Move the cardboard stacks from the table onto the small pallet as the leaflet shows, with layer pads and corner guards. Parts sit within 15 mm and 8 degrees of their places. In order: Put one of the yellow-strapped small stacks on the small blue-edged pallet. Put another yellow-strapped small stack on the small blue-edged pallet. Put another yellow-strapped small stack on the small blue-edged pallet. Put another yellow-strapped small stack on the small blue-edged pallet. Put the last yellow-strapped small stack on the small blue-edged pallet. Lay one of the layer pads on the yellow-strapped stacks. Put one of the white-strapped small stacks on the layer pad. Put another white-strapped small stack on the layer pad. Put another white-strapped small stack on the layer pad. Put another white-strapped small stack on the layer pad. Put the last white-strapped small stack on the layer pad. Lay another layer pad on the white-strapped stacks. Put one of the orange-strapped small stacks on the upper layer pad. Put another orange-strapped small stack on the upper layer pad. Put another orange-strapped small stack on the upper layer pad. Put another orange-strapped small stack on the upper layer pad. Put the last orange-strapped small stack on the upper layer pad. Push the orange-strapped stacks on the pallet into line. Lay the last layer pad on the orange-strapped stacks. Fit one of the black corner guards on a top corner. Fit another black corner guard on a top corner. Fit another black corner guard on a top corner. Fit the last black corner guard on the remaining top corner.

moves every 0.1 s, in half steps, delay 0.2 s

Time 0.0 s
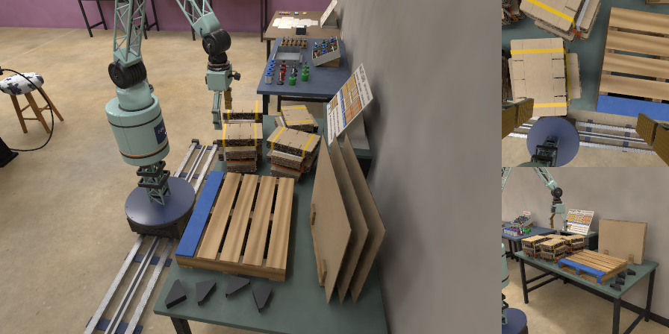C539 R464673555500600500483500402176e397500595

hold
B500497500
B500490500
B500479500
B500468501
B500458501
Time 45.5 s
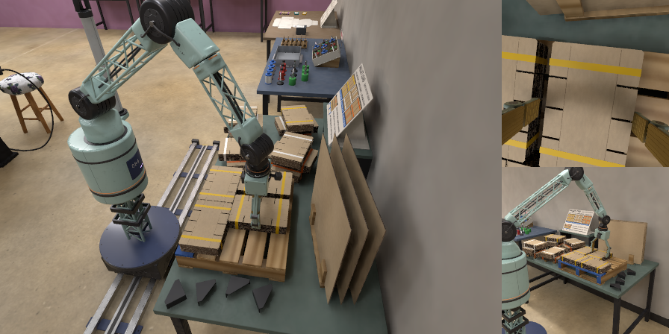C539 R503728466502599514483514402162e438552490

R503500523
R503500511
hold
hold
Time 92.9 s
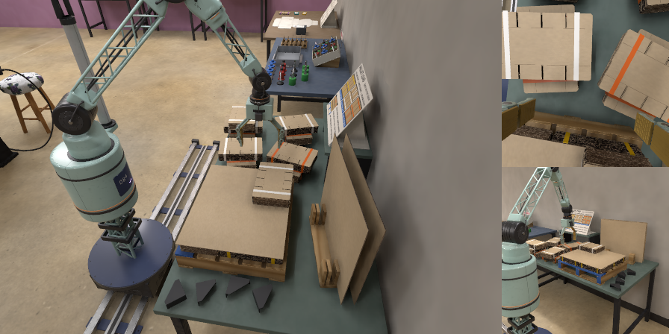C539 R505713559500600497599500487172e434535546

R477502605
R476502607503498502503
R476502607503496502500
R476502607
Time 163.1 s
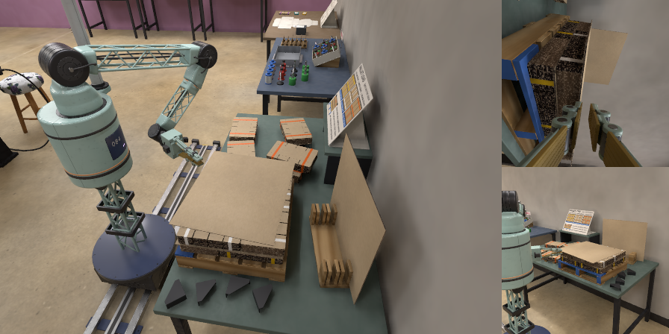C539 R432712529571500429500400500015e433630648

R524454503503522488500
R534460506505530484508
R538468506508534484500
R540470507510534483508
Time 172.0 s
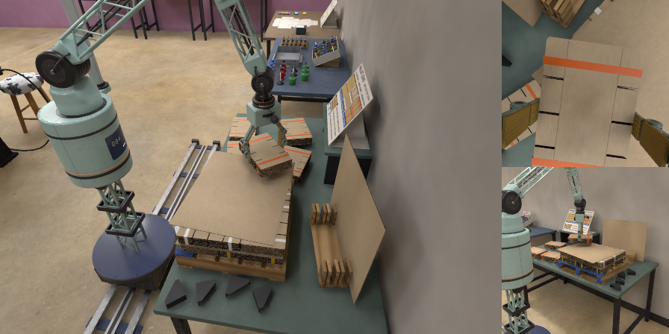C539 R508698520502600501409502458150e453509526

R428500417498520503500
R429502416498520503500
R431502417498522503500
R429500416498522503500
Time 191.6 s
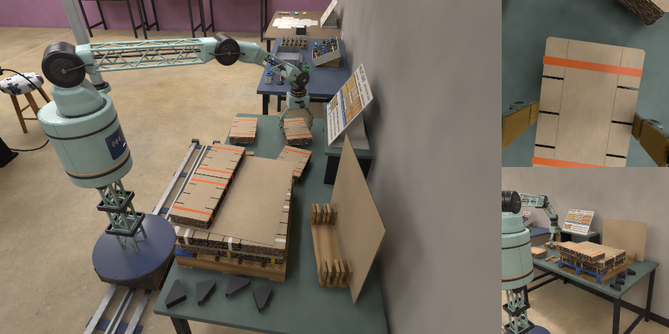C539 R562748650501600500401501489151e466611605

R484410460499486502500
R477420442498488503500
R476440435499482506500
R474454431499474506500
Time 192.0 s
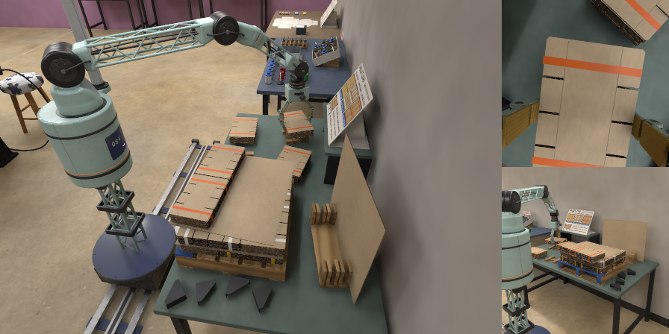C539 R560732644503600501402503481151e466588603

R471462420497472505500
R467462408498476503500
R463458401498478503500
R462460400498478503500
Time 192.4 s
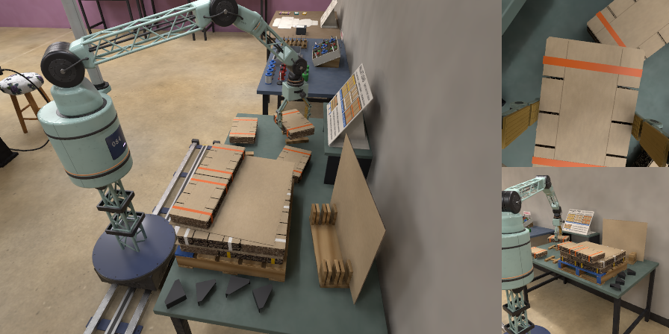C539 R554723628502600501407502463151e467566595

R462462400497480505500
R463462401497480505500
R464462400497480505500
R464462400497480505500
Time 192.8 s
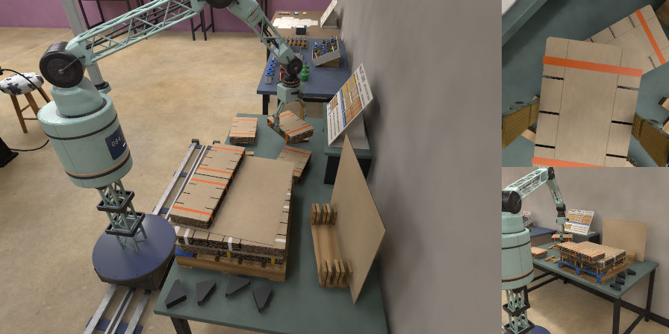C539 R546715607503600502414503449151e465547583

R463462399495478504500
R464462400495478504500
R464464400498480503500
R464462400498480503500
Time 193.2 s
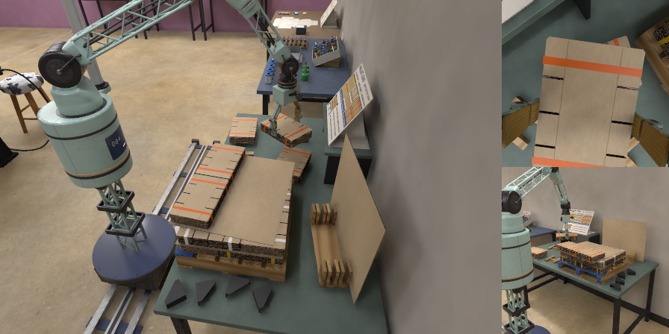C539 R538707585502600501424503435151e463533570

R463462399498480503500
R463462401498480503500
R464464400498480503500
R464464400497478505500
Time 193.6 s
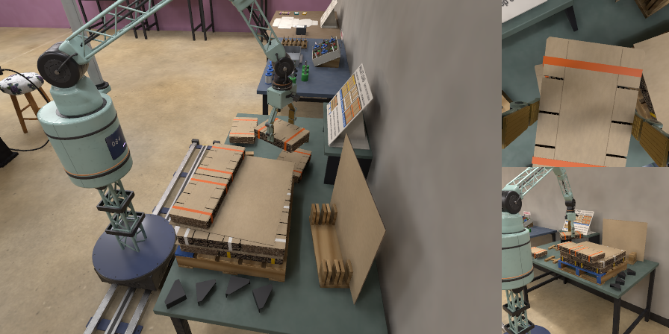C539 R531699564502600502435503424151e459521556

R464462400496478502500
R463462401496480502500
R464462404498480503500
R468466406498478503500
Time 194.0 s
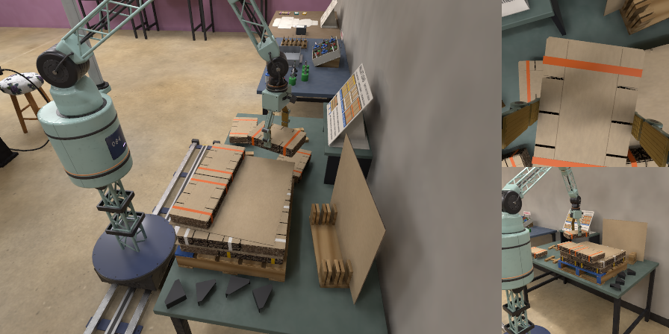C539 R523691543502600501448502415151e455511541

R472478418498478503500
R477488433496478502500
R481510442496482502500
R483530450497486501500
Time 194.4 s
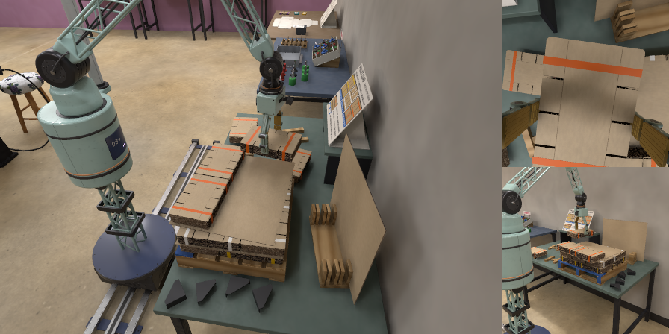C539 R517685524501600502463502407151e449503528

R490538466497490501500
R497530486497494501500
R500514500
hold
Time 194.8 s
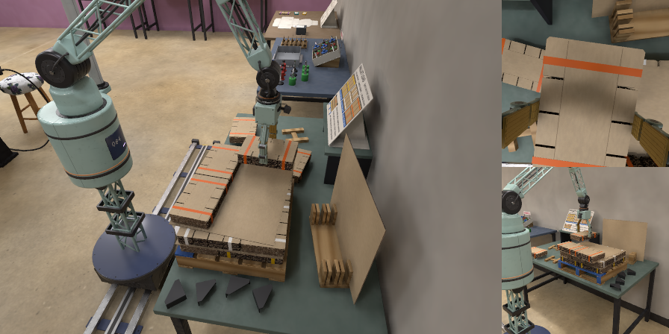C539 R513691515501600501472501404151e450506522

hold
hold
R501512498
R501526498
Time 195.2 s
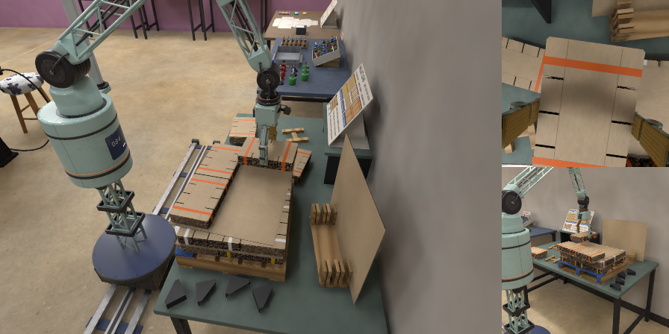C539 R514692515501600500473500404151e451507522

R500544500
R499550502501498498500
R493548503501498498500
R491540504
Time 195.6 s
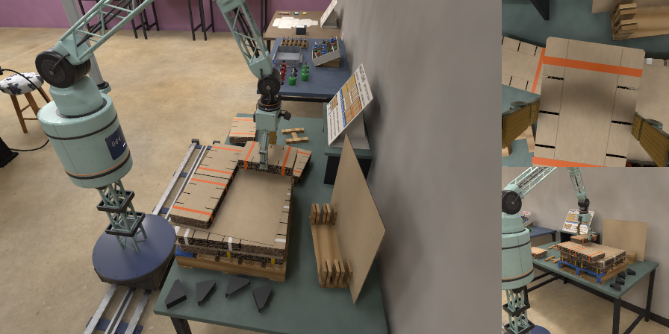C539 R514699515500600500473500404151e454511522

R492528502
R495518501
R496508500
R497502501500500500521
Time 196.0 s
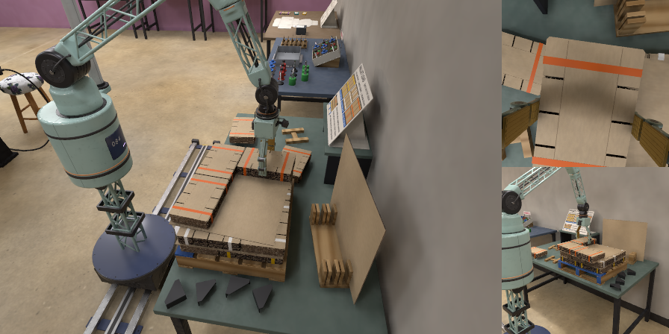C539 R512707516501600500474500404151e458517521

hold
hold
hold
hold
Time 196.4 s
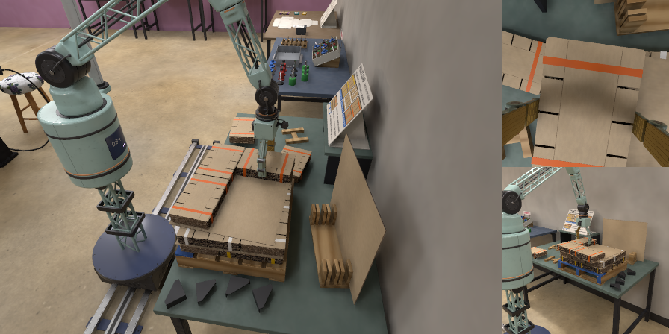C539 R512708516500600501473501404165e458518521

hold
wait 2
R500488500
R502472501
R504448505500494500500
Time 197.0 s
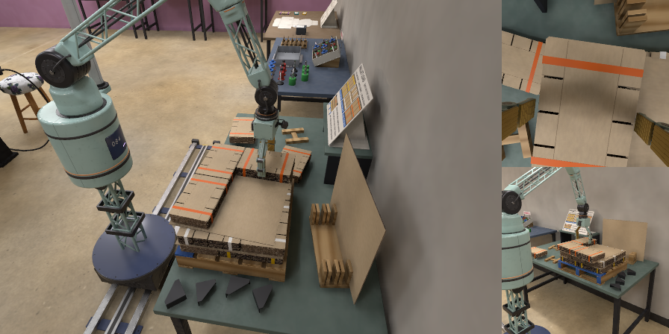C539 R512708516501600500474500404172e458518521

R507438511500486500500
R516448524499482502500
R523470535501480503500
R531490542501474503500
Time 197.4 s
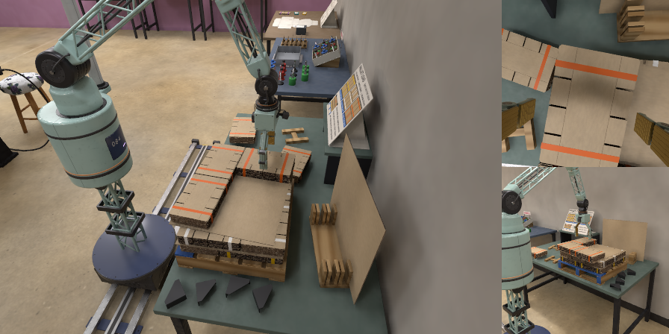C539 R513697517501600500480501402172e454511522

R532496545500468500500
R540502559500466500500
R552510573500464500500
R558514586500464500500
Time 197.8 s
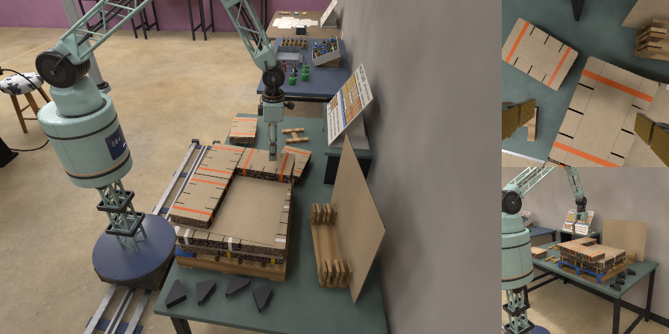C539 R519694527500600500501500400172e454510529

R560512587501464498500
R558512586502464497500
R556516582502462497504
R549520574502462497500
